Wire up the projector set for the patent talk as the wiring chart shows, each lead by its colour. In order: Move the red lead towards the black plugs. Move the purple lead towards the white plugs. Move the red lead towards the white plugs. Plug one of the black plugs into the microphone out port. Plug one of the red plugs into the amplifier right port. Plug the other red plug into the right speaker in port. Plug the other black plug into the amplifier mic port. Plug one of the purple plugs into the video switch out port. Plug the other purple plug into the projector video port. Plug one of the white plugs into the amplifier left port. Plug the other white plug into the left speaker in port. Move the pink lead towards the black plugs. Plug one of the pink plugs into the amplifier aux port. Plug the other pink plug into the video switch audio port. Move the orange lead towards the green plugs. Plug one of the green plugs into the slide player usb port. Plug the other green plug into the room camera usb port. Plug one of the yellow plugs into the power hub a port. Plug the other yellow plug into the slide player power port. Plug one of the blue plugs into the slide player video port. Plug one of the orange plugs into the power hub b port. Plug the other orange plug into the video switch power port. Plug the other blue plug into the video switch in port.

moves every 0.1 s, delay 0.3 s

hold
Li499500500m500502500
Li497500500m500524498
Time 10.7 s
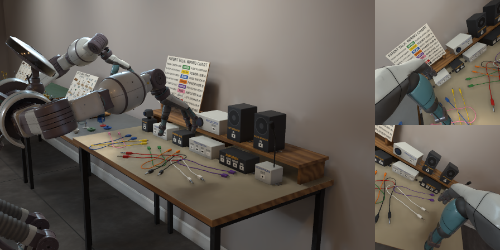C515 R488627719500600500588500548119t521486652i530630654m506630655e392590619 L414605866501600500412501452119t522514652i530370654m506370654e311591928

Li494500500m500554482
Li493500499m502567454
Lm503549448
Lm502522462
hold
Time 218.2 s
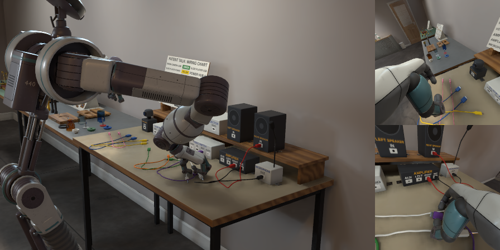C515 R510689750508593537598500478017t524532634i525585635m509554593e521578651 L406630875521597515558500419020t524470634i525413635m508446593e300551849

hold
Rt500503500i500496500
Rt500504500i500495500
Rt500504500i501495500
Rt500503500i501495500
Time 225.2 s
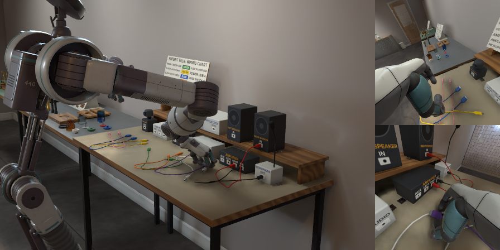C515 R521687774524592529576501436018t524531634i525585635m509554593e515586680 L406630875521597515558500419020t524470634i525413635m508446593e300551849

R500499500
hold
hold
R500500501499501500500
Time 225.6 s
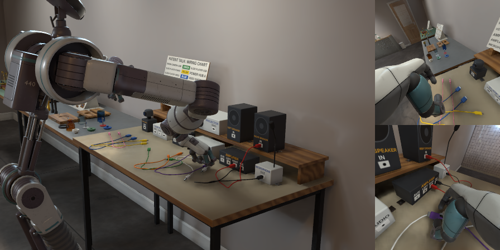C515 R521685773524593529576501436018t524531634i525585635m509554593e515586679 L406630875521597515558500419020t524470634i525413635m508446593e300551849

R500500504499502500500
R499500509499504500500
R499501512500506500500
R497505512500505500500
R496509508500503500500
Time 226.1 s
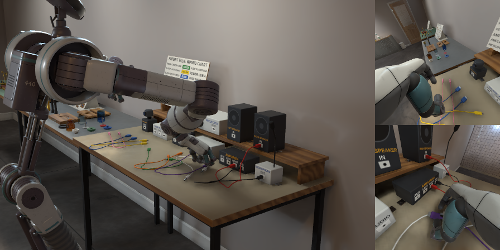C515 R521685775525593528575500433018t524531634i525585635m509554593e515586682 L406630875521597515558500419020t524470634i525413635m508446593e300551849

R491508507
R488503508500501500500
R487501510
R487501511
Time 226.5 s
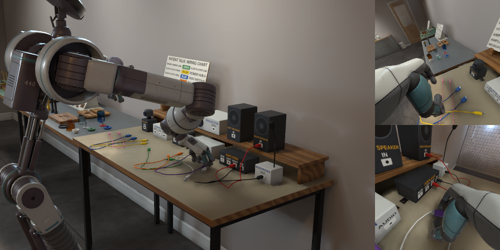C515 R519688779526593527571500430018t524531634i525585635m509554593e512589687 L406630875521597515558500419020t524470634i525413635m508446593e300551849

R487502511
R487501510
R486501510
R487500508
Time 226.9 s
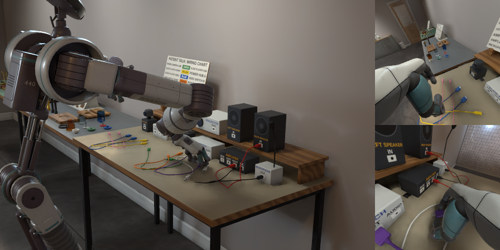C515 R514688783526593526571500429018t524531634i525585635m509554593e510591692 L406630875521597515558500419020t524470634i525413635m508446593e300551849

R492497502
R497494496
R500493494
R500495495
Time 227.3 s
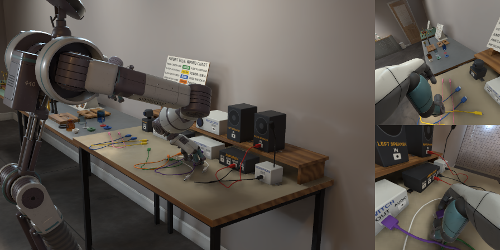C515 R509688786526593526571500429018t524531634i525585635m509554593e508592695 L406630875521597515558500419020t524470634i525413635m508446593e300551849

hold
R501499499
hold
hold
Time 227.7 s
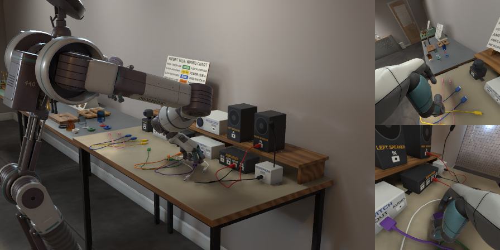C515 R509686784526593526571500429018t524531634i525585635m509554593e509591693 L406630875521597515558500419020t524470634i525413635m508446593e300551849

hold
R500500499500496500500
R500500498500491500500
R502499496500483500500
R503498495500476500500
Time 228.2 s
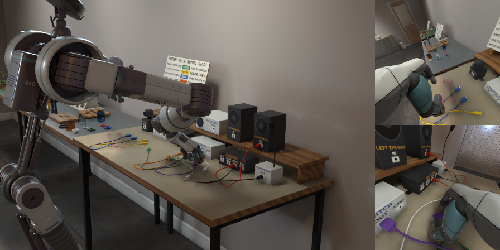C515 R509686784526593526571500430018t524531634i525585635m509554593e510590693 L406630875521597515558500419020t524470634i525413635m508446593e300551849

R504498493500470500500
R503499493501468500500
R502506494501474500500
R501513497501483500500
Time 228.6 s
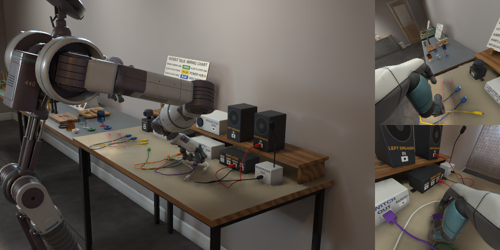C515 R510685783519593532587499450018t524531634i525585635m509554593e514584685 L406630875521597515558500419020t524470634i525413635m508446593e300551849

R500515500500491501500
R500510501
R501504501
hold
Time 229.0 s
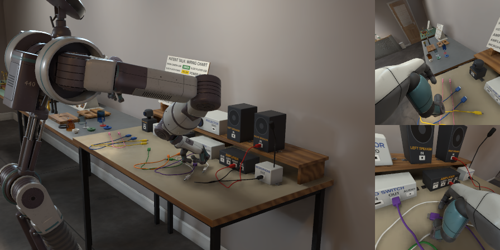C515 R510688781508593536598499479018t524531634i525585635m509554593e517581677 L406630875521597515558500419020t524470634i525413635m508446593e300551849

R501502500
hold
hold
R500500500
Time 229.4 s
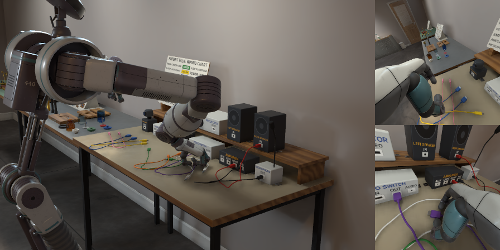C515 R510690781507593537598500481018t524531633i525585635m509554593e517582677 L406630875521597515558500419020t524470634i525413635m508446593e300551849

R500499500
Rt499500500
hold
hold
Rt500503500i500497500
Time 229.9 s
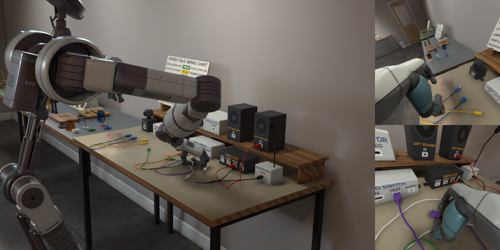C515 R510689781507593537598500481018t524531633i525585635m509554593e517581677 L406630875521597515558500419020t524470634i525413635m508446593e300551849

Rt500505500i500495500
hold
Ri501495500
Rt500502500i501495500
Ri501495500
